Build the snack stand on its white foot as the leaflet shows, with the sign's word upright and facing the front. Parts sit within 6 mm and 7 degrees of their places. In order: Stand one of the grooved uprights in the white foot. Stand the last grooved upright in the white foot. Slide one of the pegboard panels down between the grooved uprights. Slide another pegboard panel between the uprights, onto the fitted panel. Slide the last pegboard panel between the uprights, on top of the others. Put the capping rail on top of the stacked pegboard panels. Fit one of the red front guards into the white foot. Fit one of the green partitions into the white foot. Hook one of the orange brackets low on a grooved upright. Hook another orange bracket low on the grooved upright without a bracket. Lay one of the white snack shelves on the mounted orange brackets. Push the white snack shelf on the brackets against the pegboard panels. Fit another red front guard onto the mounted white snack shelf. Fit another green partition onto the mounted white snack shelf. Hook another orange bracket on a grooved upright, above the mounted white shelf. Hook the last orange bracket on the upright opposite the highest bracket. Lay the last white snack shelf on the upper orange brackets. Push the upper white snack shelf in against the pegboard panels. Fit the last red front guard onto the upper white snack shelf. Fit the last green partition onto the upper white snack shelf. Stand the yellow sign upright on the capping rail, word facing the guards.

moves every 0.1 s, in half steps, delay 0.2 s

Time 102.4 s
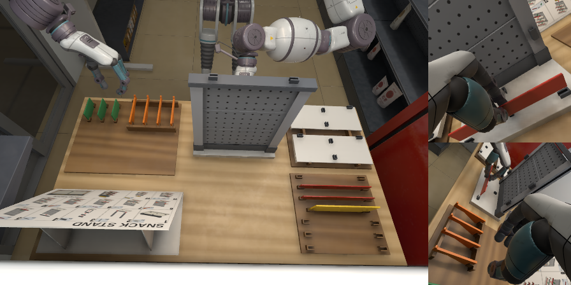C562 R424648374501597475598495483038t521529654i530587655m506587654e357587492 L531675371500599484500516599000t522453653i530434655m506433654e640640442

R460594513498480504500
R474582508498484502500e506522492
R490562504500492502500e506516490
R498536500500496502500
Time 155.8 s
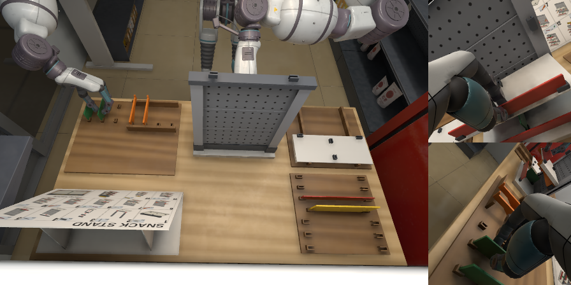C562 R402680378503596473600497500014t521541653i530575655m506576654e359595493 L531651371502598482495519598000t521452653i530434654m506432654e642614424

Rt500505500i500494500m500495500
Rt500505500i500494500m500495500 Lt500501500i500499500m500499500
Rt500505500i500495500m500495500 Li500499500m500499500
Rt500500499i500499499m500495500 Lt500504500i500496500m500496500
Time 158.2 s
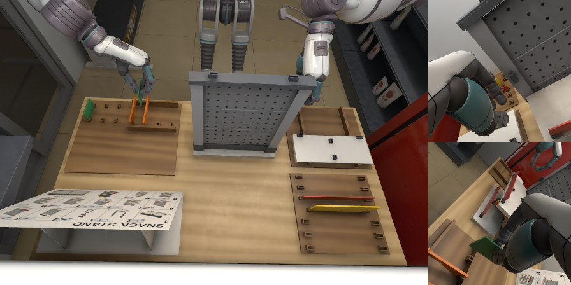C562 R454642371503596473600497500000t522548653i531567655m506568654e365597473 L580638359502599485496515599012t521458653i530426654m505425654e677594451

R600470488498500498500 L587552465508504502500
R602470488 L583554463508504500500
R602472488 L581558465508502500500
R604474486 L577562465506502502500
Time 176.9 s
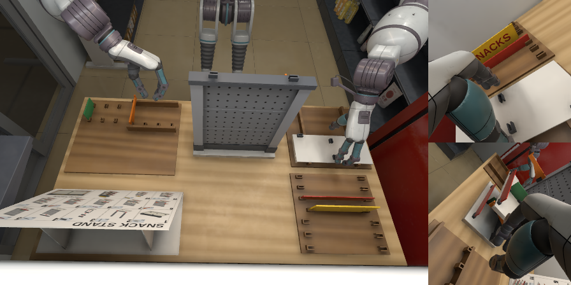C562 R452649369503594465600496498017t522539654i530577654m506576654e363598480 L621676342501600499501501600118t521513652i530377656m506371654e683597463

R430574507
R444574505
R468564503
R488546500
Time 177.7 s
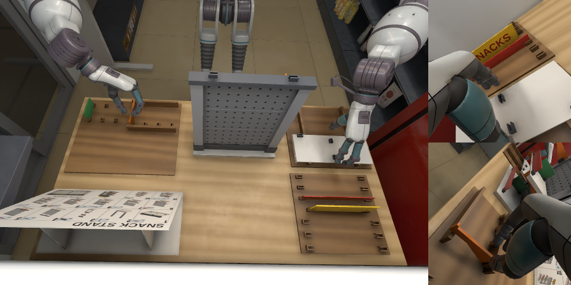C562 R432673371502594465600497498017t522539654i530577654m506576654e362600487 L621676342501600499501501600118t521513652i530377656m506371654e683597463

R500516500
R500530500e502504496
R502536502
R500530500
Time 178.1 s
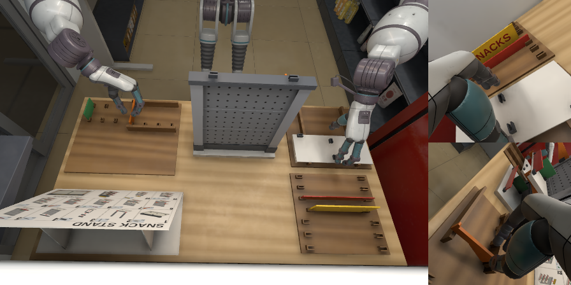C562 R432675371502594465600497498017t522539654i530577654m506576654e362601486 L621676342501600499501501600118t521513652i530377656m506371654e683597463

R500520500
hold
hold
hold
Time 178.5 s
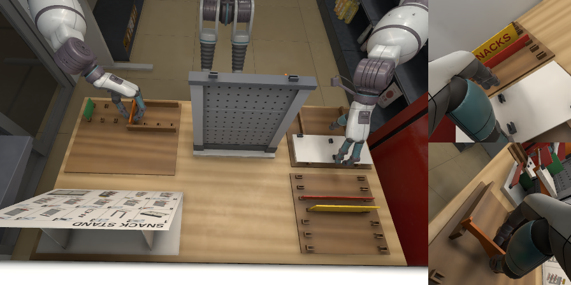C562 R432680371502594465600497498017t522539654i530577654m506576654e363603486 L621676342501600499501501600118t521513652i530377656m506371654e683597463

Rt500503499i500499500m500499500
Rt500506499i500496500m500495500
Rt500506500
Ri500496500m499495500
Rt500503500i500496500m499495500
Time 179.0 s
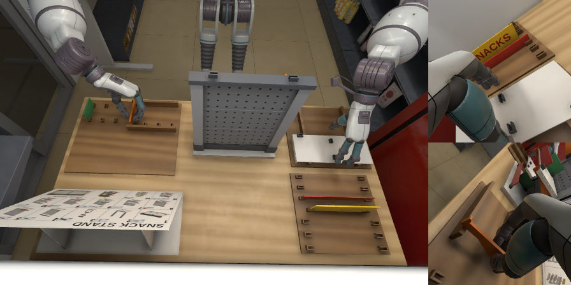C562 R432680371502594465600497498008t522544653i530574654m506572654e363603486 L621676342501600499501501600118t521513652i530377656m506371654e683597463

Rt499505500i500496500m500495500
Ri500495500m500495500
Rt500499500i500495500m500500499
Rt500504498i500498499m500498498
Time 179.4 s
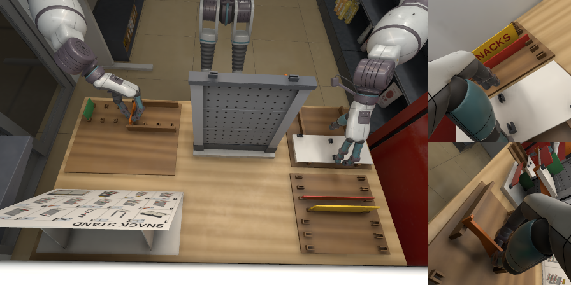C562 R433680371502594465600497498003t521546654i530570655m506569655e363603486 L621676342501600499501501600118t521513652i530377656m506371654e683597463

Rt501511496i499496498m501496498
Rt502518494i499493497m501494498
Rt502518494i499491496
R500498500m500493497
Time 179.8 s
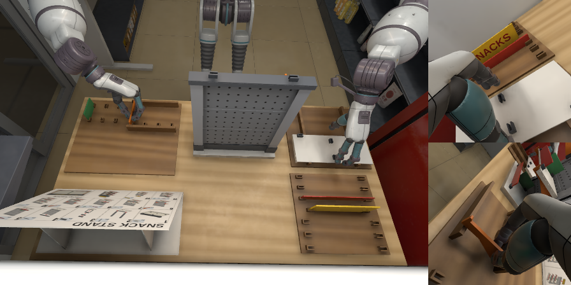C562 R432680371502594465600497498001t522547653i529569654m506569655e363603486 L621676342501600499501501600118t521513652i530377656m506371654e683597463

R500482500
R500464500
R500452500
R500454502
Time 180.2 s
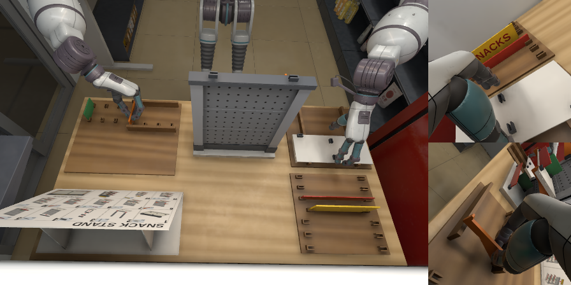C562 R433675371502594465600497498001t522547653i529569654m506568655e362601486 L621676342501600499501501600118t521513652i530377656m506371654e683597463

R500470502
hold
hold
hold
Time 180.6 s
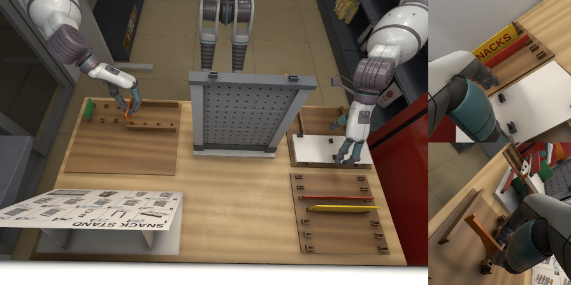C562 R433670371502594465600497498001t522547653i529569654m506568654e361599487 L621676343501600499501501600118t521513652i530377656m506371654e683597463

R502478498
R506454500
R520430500
R536416501
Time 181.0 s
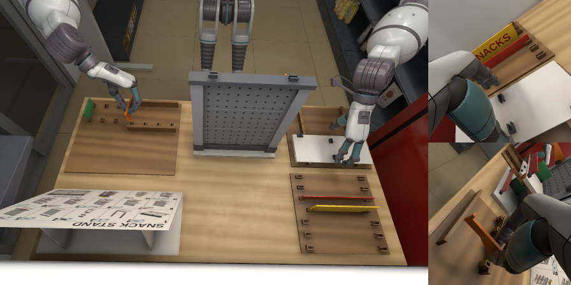C562 R434664371502594465600497498001t522547653i529569654m506568654e361597487 L621676342501600499501501600118t521513652i530377656m506371654e683597463

R548408501
R554410503t501516495m501494498e502482480
R562414505502500498500
R566414503
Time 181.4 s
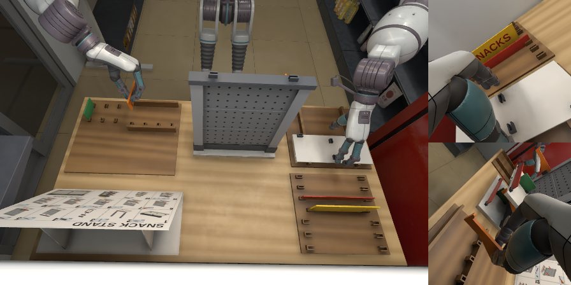C562 R443647372502594465600497498001t522548653i529569654m506568655e361594484 L621676342501600499501501600118t521513652i530377656m506371654e683597463

R572422503500498498500
R574424501500498498500
R578428497
R584432493500498498500
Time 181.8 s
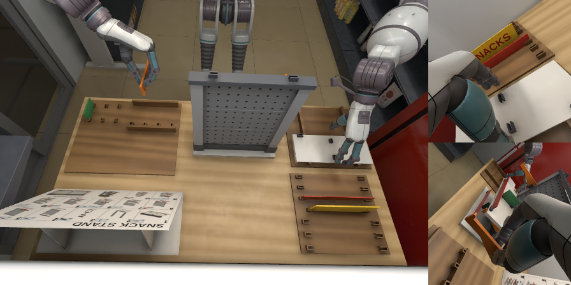C562 R458629372503594465600496499001t522548653i529569654m506568655e364594476 L621676342501600499501501600118t521513652i530377656m506371654e683597463

R590442485e537508423
R592452477
R593466466500500498500
R591482459
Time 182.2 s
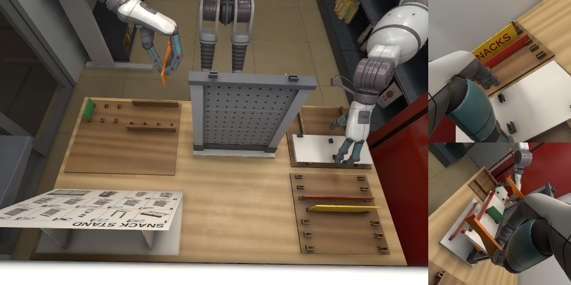C562 R477616369504594465600496500001t522548653i529569654m506568655e372596459 L621676342501600499501501600118t521513652i530377656m506371654e683597463

R577504453500498498500
R559520453
R531528461
R512526474
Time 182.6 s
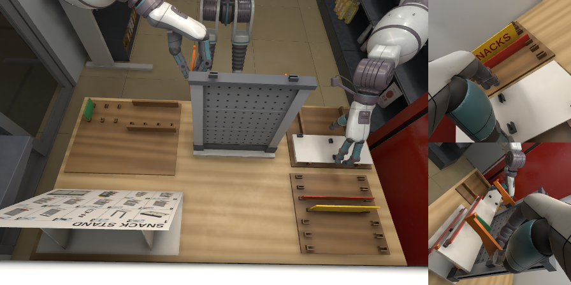C562 R494616359505594466600495501001t522548653i529569654m506568655e384601443 L621676342501600499501501600118t521513652i530377656m506371654e683597463

R500516488
R498506496
R500500500
hold
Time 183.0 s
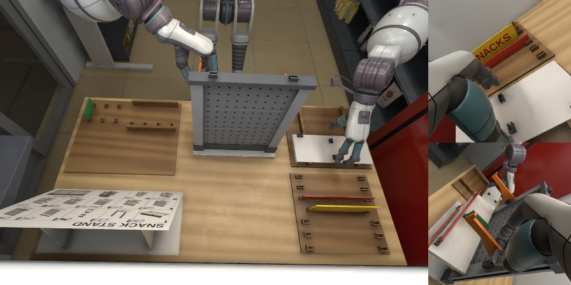C562 R495620356505594465600494500001t522548653i529569654m506568655e387603441 L621676342501600499501501600118t521513652i530377656m506371654e683597463

hold
hold
R500502500498498502500 L500502500
R500504498496492504500 L500504500
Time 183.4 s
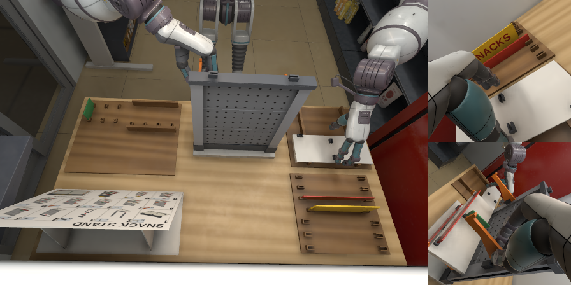C562 R496620356505594465600494501001t522548653i529569654m506568655e387603441 L621676342501600499501501600118t521513652i530377656m506371654e683597463

R502508496496490504500 L500508500
R502508496496492504500 L500510500
R502508498t500515495m500493497 L500512500
R500508498 L500510500
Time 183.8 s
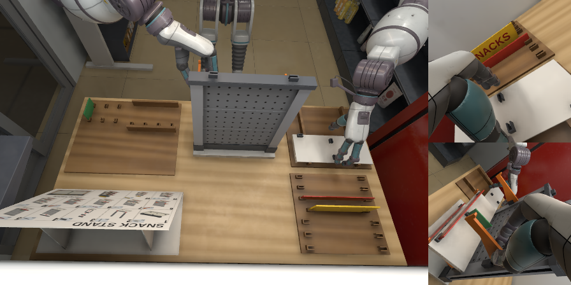C562 R496621355505593463600497506001t522548653i529569654m506568655e388603440 L621678342501600499501501600118t521513652i530377656m506371654e683597463

R500512500500498500500 L500510500
R500512500 L500510500
R500512500 L500512500
R500510498 L500512500
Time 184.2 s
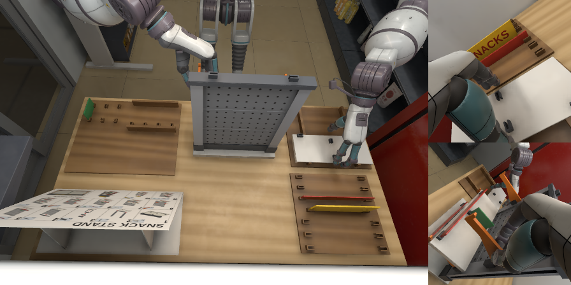C562 R496623355505593463600498508000t522548653i529569654m506568655e388604440 L621680342501600499501501600118t521513652i530377656m506371654e682598462

R500510500e496496502 L502512500
R500510500 L502510500
R500512500 L500510500
R500512500 L500510500
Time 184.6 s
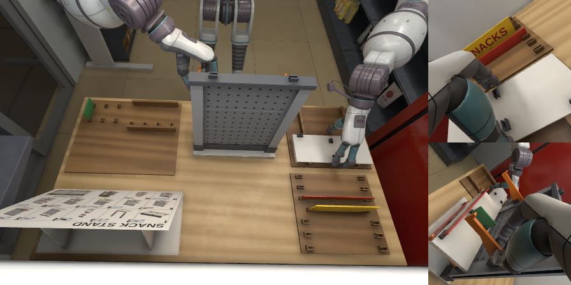C562 R496625355505593462600498508000t522548653i529569654m506568655e387604441 L621682342501600499501501600118t521513652i530377656m506371654e682599462

R500512500 L500508500i500494498
R500510498 L500506500i500493498
R500510498 L500506500i500493498
R500510500 L500502498500500502500i500497499
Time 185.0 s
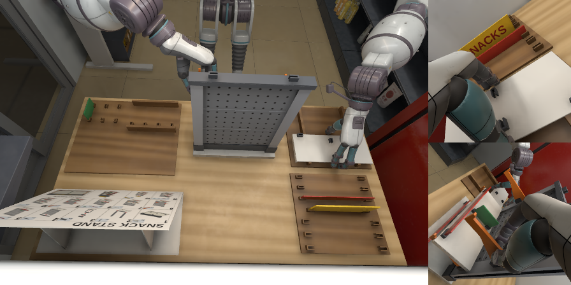C562 R496628355505593463600498508000t522548653i529569654m506568655e387605441 L621684342501600499501501600119t521513652i530374655m506371654e682600462

R500508500 L500500500
R500504500
hold
hold
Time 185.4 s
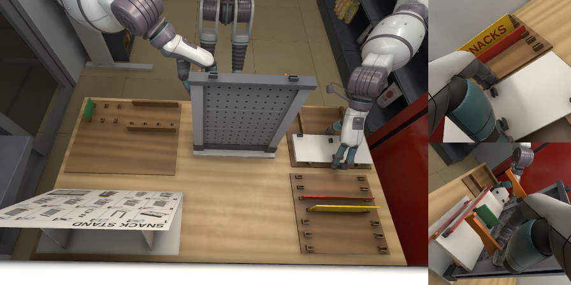C562 R496629355505593462600498508000t522548653i529569654m506568655e387606442 L621684342500600499501501600119t521512652i530371654m506371654e682600462

hold
Rt500508497i500495498m500497498 L500500498t500493501i500505501m500504500
Rt501500500i500499500m500499500 Lt500491501i500507501m500507500
Rt500499500i500501500m500501500 Lt500492501i500506500m500510500
Lt500499500i500501500m500505500
Rt500499500i500501500m500501500 Lt500494501i500503501m500501500
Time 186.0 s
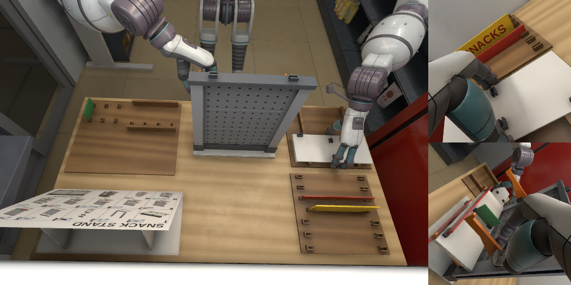C562 R496629355505593462600498508002t522546653i529570654m505568655e387606442 L621685342500600499501501600110t521506653i530376655m506376654e682600462

Ri500501500m500501500 Lt500482502i500509502m500503500
Rt500495500i500505500m500506500 Lt501472503i500515503m500507501
Rt500493500i500507500m500508500 Lt501472503i500517503m500509501
Rt500495499 Lt501473502m500510501
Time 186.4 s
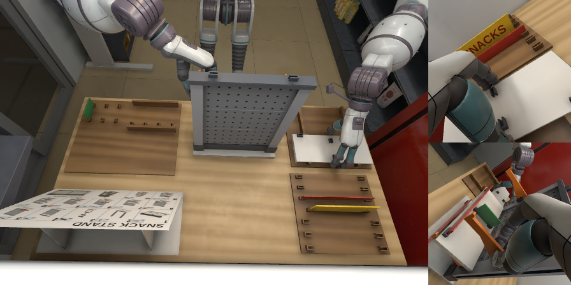C562 R496630355505593463600498508005t522545654i529571654m506570655e387606442 L621685342500600499501501600108t521505653i530377655m506377654e682600462

Rt500498500i501503501m500503500 Lt501473501i499519502m500511500
Ri501500500 Lt501472501
Lm500511500
R500490502i500499500 L500490500
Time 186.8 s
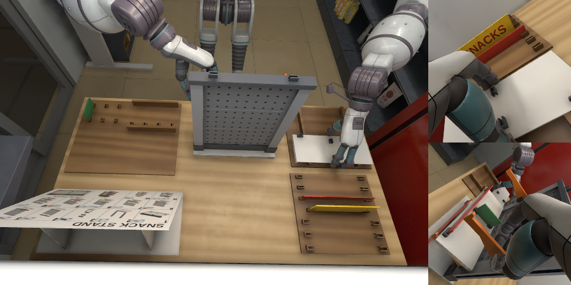C562 R496630355505593463600498508018t522539653i530578655m506577655e387606442 L621685342500600499501501600106t521504653i530378655m506377654e682600462

R500474504 L500470500
R500460508 L502440504
R500454510 L502416512e516460512
R494454514 L498402520
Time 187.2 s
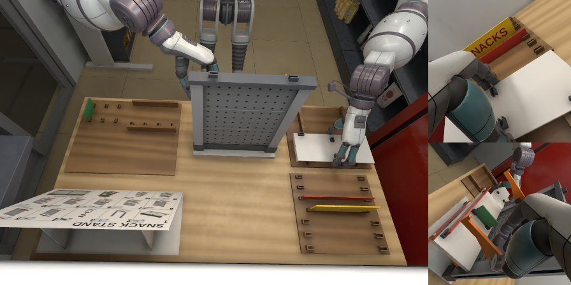C562 R496624356505593462600498508017t522539653i530577655m506577655e387604441 L622676343500600499501501600106t521504653i529378655m506377654e683598463

R484452514 L494396524
R462458517 L488398530t500473501i500517502
R436468521502502500500 L487396534
R414484525 L479398538502500498500
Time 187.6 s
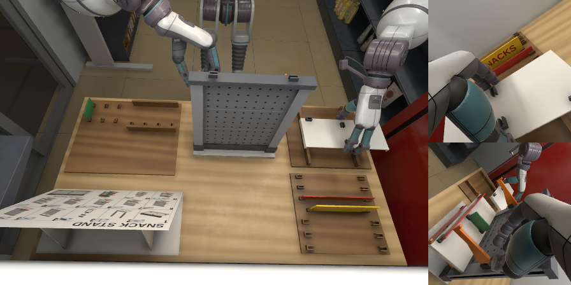C562 R492615358505593462600498508017t522539653i530577655m506577655e384599443 L621657347500600498501502600106t521504653i530378655m506377654e687589468

R400498526502502500500 L473400542e510464510
R396512522504502500500e447478573 L465402543t501474502i500516503m500509501e508466506
R398522520e451478573 L459406545t500475502
R400528518504502500500e457482573 L451414547t500476502i500515503
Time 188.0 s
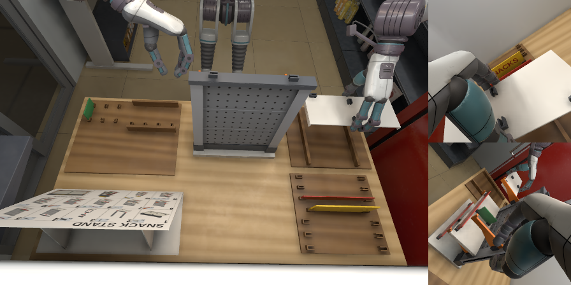C562 R472614364505593464600498506017t522539653i530577655m506577655e373595457 L615635356501600498501502600106t521504653i530378655m506377654e690582471

R402538518506502502500e463484571 L443422547t500475502i499516502
R402538516504502502500 L433426545t501472501i499518502m500510500
R404544516504502502500 L423436545t501471501
R404548516504504500500 L415448543504502500500
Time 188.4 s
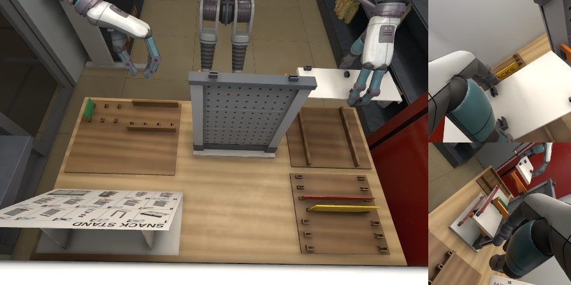C562 R448622368504594466600498505017t522539653i530577655m506577655e364591473 L601616367501600498500502600106t521504653i530378655m506378655e689578469

R406546516504504500500 L407454539504502500500
R406548513504502500500 L403464534504500500500
R408552513504502502500 L396476530504500500500t501473502i500517502e447500409
R410556515504502502500 L392486522506500500500e438500403
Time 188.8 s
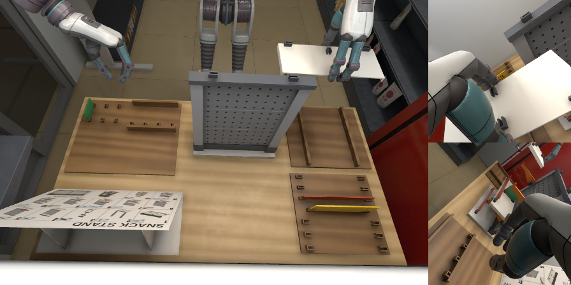C562 R430631371504595468600497503017t522539653i530577655m506577655e359588486 L584608375500600500501500600106t521504653i529378655m506377655e683579455

R412558515504502500500 L390496518t501474502i500516502m500509500e428504401
R412558513504504500500 L390504510504500500500e420510403
R416564513504502502500 L390512504e413514407
R420566513502502502500 L394520494504502500500e411516415
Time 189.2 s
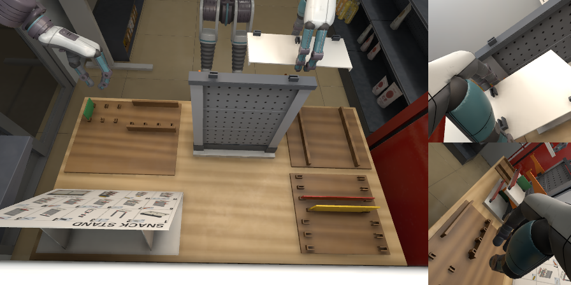C562 R411644375503596471600497501017t522539653i530577655m506577655e357585493 L560607379500600503501497600106t521505653i530378655m506378655e668580435

R424572513502502500500 L398530486e411518425
R434578511502502500500 L408540477502500500500e417524437
R448580509502502502500 L423542469e429524453
R466574507 L447542467500500500500
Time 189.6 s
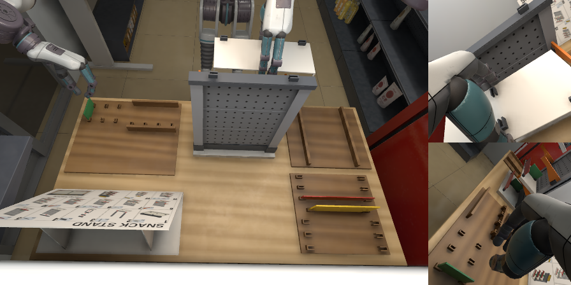C562 R393661378503596473600497500017t522539653i530577655m506577655e356586496 L536615375501600505501495600106t521505653i530378655m506378655e649584418

R486556504 L476538470
R498532502 L494524478500500502500
R502512502
hold
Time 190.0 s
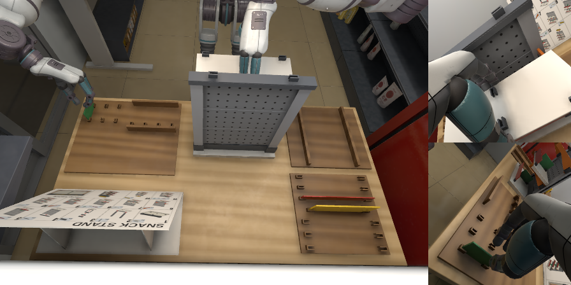C562 R390672378502596473600497499017t522539653i530577655m506577655e357590495 L531622369502600506501494600106t521505653i530378655m506378655e642588414

hold
hold
hold
Rt500501500i500499500m500499500 L500500498
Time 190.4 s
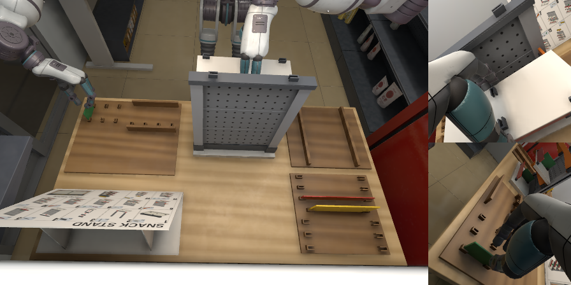C562 R390672379502596473600498499017t522539653i530577655m506577655e357590495 L531622369501600505501495600106t521505653i530378655m506378655e642588414

L500502496
L500504494
L500506492500500498500
L498506492
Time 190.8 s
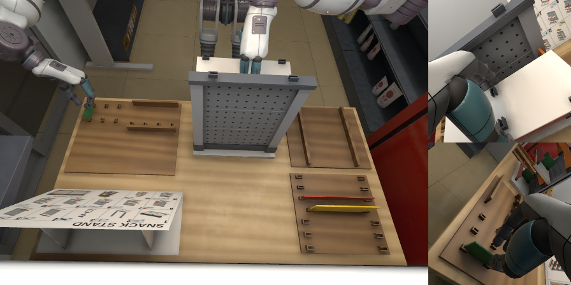C562 R390672378502596473600498499015t522540653i530576655m506576655e357590495 L531622368501600505501495600106t521505653i530378655m506378655e642588414

L498508494
L500508498
L500508500
L500508502
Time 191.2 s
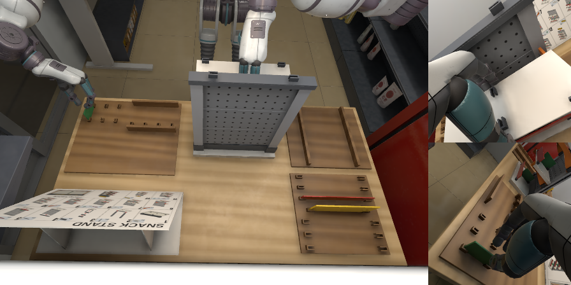C562 R390672378502596473600498499015t522540653i530576655m506576655e357590495 L531624367502600506501494600106t521505653i530378655m506378655e641589414

L500510502
L500510502t502473501i499516502
hold
hold
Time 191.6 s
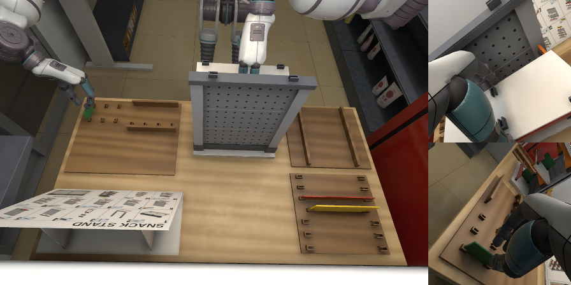C562 R390672378502596473600498499015t522540653i530576655m506576655e357590495 L531627368502600505501495600106t521504653i530378655m506378655e641590414

hold
Lt501477502i500515502
Lt500489501i500507501m500504500
Lt500499500i499500500m500500501
L500500500t500501500i500499500m500499500
hold
Lt500500501i500500501m500499500
Lt500501500i500499500m500498500
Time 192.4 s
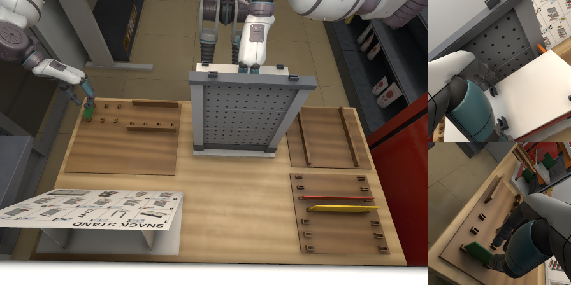C562 R390672378502596473600498499015t522540653i530576655m506576655e357590495 L531627368502600505501495600111t521507653i529376654m506376655e641591415

Lt500505500i500496499m500494500
Lt500507499i500495499
Lt500504499m500497499
Li501500500m500501500
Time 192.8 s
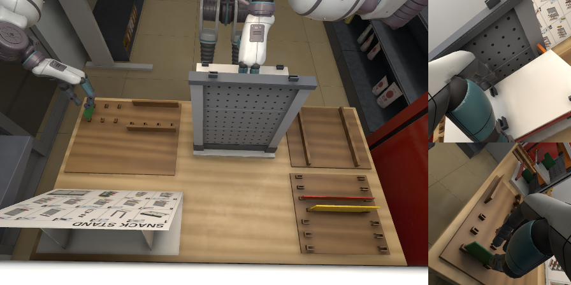C562 R390672378502596473600498499015t522540653i530576655m506576655e357590495 L531627368502600505501495600119t521512652i529372654m506371655e641591415

Li500502501
Lt500499501
L500498500496498500500
L500494502488500500500
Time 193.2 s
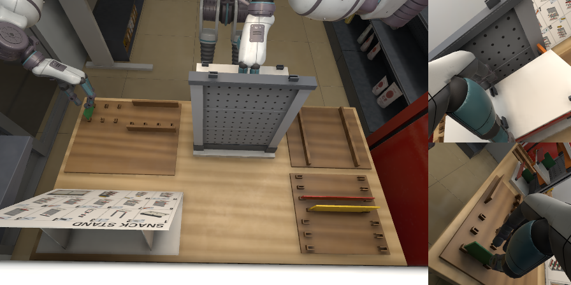C562 R390672378502596473600498499015t522540653i530576655m506576655e357590495 L531627368502600505501495600119t521512652i530372654m506372655e641591415

L502488506480500500500
L502482510472500502500e516494510
L502480510466500503500
L502480510464500501500
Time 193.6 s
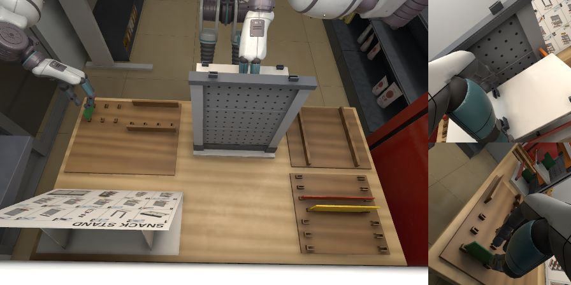C562 R390672378502596473600498499015t522540653i530576655m506576655e357590495 L531624368501600491501509600119t521512652i530372654m506372655e643590416

L500482510464500501500
L500484506464500501500
L500486502464500501500
L500486502464500501500e506506506
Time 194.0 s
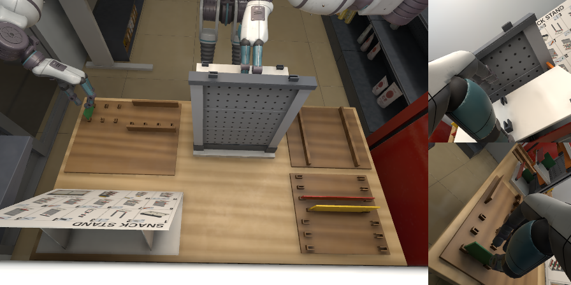C562 R390672378502596473600498499015t522540653i530576655m506576655e357590495 L531619369500592462501538592119t521512652i530372654m506372655e645591418

L500488500464500501500e504506504
L500490496464500501500t500499500e504512506
L500494496470500500500e502516504
L500494494474500500500
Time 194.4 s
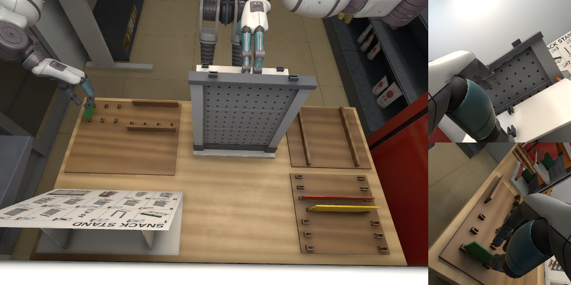C562 R390672379502596473600498499015t522540653i530576655m506576655e357590495 L531616368500579439501561579119t521512652i530372654m506372655e646594419

L500500492482500500500
L500504488490500500500
L500504486494500500500
L500506486
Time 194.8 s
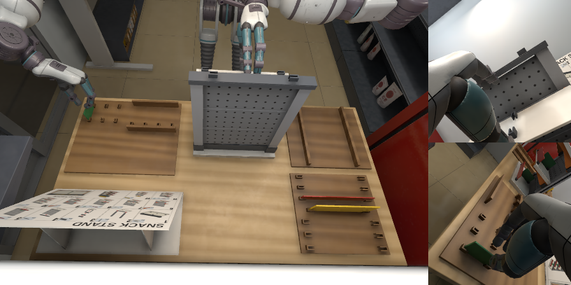C562 R390672378502596473600498499015t522540653i530576655m506576655e357590495 L531615366500572431501569572119t521512652i530372654m506372655e647596419

L500506490498500500500
L500502498
L500500504
L500500504
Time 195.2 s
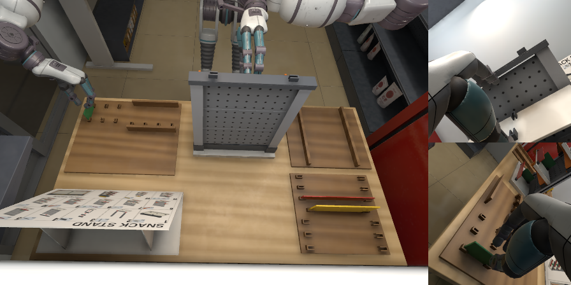C562 R390672378502596473600498499015t522540653i530576655m506576655e357590495 L531616364500571430501570571119t521512652i530372654m506372655e647597420

L500498506502500500500
L500492510504500500500e500488496
L500486512506500500500
L500486512506500498500
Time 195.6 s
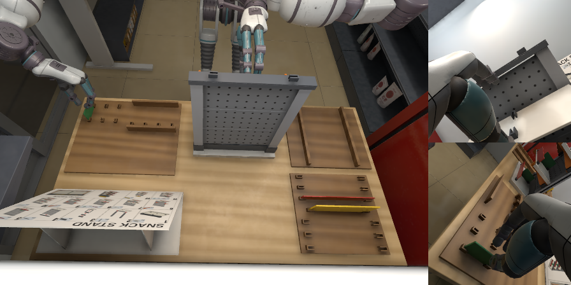C562 R390672378502596473600498499015t522540653i530576655m506576655e357590495 L531615365499572430501570572119t521512652i530372654m506372655e647596420

L500492508506500498500
hold
hold
L500496500t500498501i500501500
